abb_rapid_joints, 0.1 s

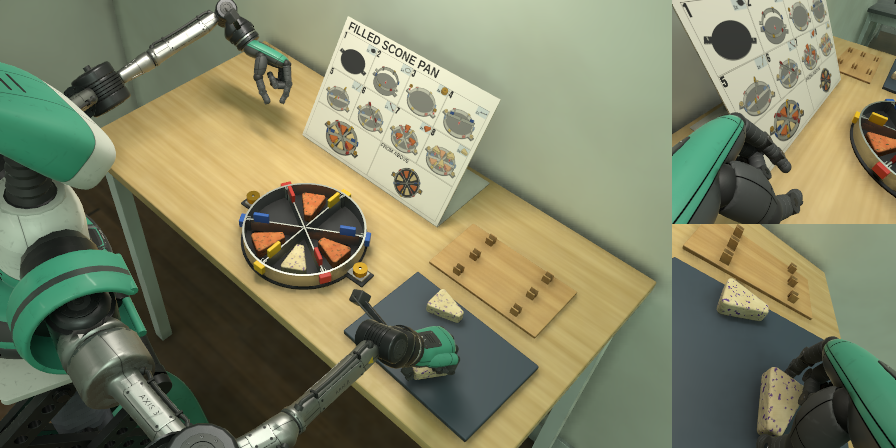R joints 95 84 -94 102 69 -45 29, 551 -427 898, 8 -1 -100, 100 -4 8, 40, tips 15 9 125, 15 86 126, 7 43 69, -10 41 62, -21 40 56. L joints 73 43 -36 53 103 -85 -10, 616 283 983, -31 -60 -74, -90 44 2, 9, tips 15 -30 124, 16 -64 125, 6 -43 74, -10 -40 66, -21 -39 60. Torso joints 218. Base. Camera 64 -899 2002, 35 57 -75, 86 -51 1
T_ROB_R: MoveAbsJ [94.8,84.3,-93.6,102.0,69.0,-44.5,29.0], vmax, fine, tool0;
T_ROB_R: g_MoveTo 40.3;
T_ROB_R: Set_thumb [15.2,9.3,124.6];
T_ROB_R: Set_index [14.8,85.9,125.5];
T_ROB_R: Set_middle [6.5,43.3,68.9];
T_ROB_R: Set_ring [-9.8,40.9,61.5];
T_ROB_R: Set_little [-21.3,40.4,55.7];
T_ROB_L: MoveAbsJ [72.5,43.2,-35.7,53.0,102.5,-85.2,-10.4], vmax, fine, tool0;
T_ROB_L: g_MoveTo 9.0;
T_ROB_L: Set_thumb [15.1,-29.6,124.0];
T_ROB_L: Set_index [15.5,-64.0,125.1];
T_ROB_L: Set_middle [6.5,-43.2,74.0];
T_ROB_L: Set_ring [-9.8,-40.3,66.2];
T_ROB_L: Set_little [-21.0,-38.7,59.8];
Set_torso [218.3];
Set_base [0.0,0.0,0.0];

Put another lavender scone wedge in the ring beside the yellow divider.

T_ROB_R: MoveAbsJ [96.4,84.6,-91.6,102.9,70.3,-48.2,28.5], vmax, fine, tool0;
T_ROB_R: g_MoveTo 24.7;
T_ROB_R: Set_thumb [15.2,13.1,124.6];
T_ROB_R: Set_index [14.9,84.1,125.7];
T_ROB_R: Set_middle [6.5,43.3,68.8];
T_ROB_R: Set_ring [-10.0,40.5,61.8];
T_ROB_R: Set_little [-21.0,40.4,55.7];
T_ROB_L: g_MoveTo 9.1;
T_ROB_L: Set_thumb [15.6,-29.1,124.0];
T_ROB_L: Set_index [16.0,-64.0,125.5];
T_ROB_L: Set_middle [6.4,-43.5,73.8];
T_ROB_L: Set_ring [-9.9,-40.3,66.2];
T_ROB_L: Set_little [-20.7,-38.6,59.9];
Set_base [0.0,0.1,0.0];
